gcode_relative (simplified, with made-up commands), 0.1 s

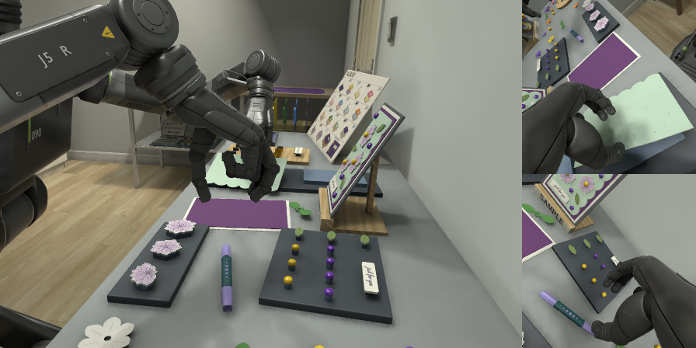R 455 -279 143, -1 0 -100, 99 15 -1, 50, tips 15 14 124, 24 79 125, 6 79 125, -10 40 66, -22 39 60. L 508 154 70, 2 8 -100, 20 98 8, 41, tips 15 -20 124, 24 -77 126, 6 -76 126, -9 -40 66, -21 -39 59. Base. Camera 452 -743 325, 9 94 -32, 100 -8 3

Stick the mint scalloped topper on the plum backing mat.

T1 G91 G1 X0.0 Y-0.3 Z-0.1 A0.0 B0.0 C0.0 S50.0
T2 G91 G1 X-0.3 Y-9.4 Z2.2 A3.7 B-0.6 C0.0 S46.0
